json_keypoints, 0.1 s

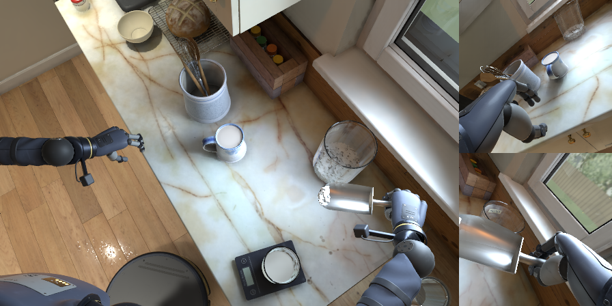R 478 -744 241, 24 -6 -97, 96 -13 25, 0, tips 15 41 123, 26 51 125, 6 46 122, -10 44 56, -22 42 51. L 500 -9 184, 11 -15 -98, -73 66 -18, 42, tips 15 -18 124, 24 -75 125, 6 -75 125, -10 -41 66, -21 -39 60. Camera 218 -422 1102, 35 12 -93, 21 -98 -5
{"right": {"points": [448.3, -737.4, 357.3, 467.9, -743.2, 238.6, 487.1, -745.7, 243.6], "thumb": [14.8, 41.1, 122.6], "index": [25.6, 50.5, 125.1], "middle": [6.1, 46.2, 122.3], "ring": [-10.5, 43.5, 55.7], "little": [-22.0, 42.0, 51.1]}, "left": {"points": [487.0, 9.8, 301.7, 477.4, 12.0, 178.1, 522.7, -29.4, 189.6], "thumb": [14.9, -17.8, 124.2], "index": [24.0, -75.2, 125.4], "middle": [6.0, -75.4, 125.4], "ring": [-9.6, -40.6, 65.8], "little": [-21.0, -38.7, 59.7]}}

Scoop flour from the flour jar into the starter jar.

{"right": {"points": [438.5, -726.9, 358.8, 459.6, -732.0, 240.4, 478.9, -731.6, 245.5], "thumb": [15.6, 65.4, 111.2], "index": [20.0, 39.1, 120.7], "middle": [5.1, 39.2, 118.3], "ring": [-10.7, 43.1, 55.6], "little": [-21.3, 41.2, 51.4]}, "left": {"points": [486.8, 10.1, 301.7, 477.3, 12.2, 178.2, 522.5, -29.1, 189.7], "thumb": [14.8, -17.4, 124.2], "index": [23.8, -74.7, 125.3], "middle": [6.0, -75.2, 125.4], "ring": [-9.6, -40.6, 64.9], "little": [-20.7, -38.6, 59.7]}}
